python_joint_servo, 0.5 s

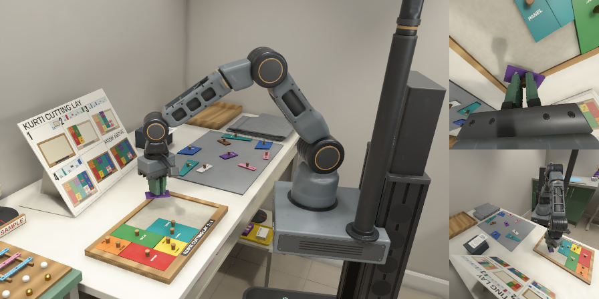R joints -16 31 95 0 55 54, 526 133 82, -1 0 -100, 62 78 -1, 10. Torso joints 424. Base. Camera 255 1140 651, 7 -92 -39, -99 -10 5
arm.servo_j([-0.277, 0.541, 1.656, 0.002, 0.954, 0.945])
arm.gripper.move(0.010)
torso.move(0.424)
base.move(0.000, 0.000, 0.000)

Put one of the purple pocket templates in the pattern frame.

arm.servo_j([-0.421, 0.724, 1.380, 0.001, 1.036, 1.705])
arm.gripper.move(0.000)
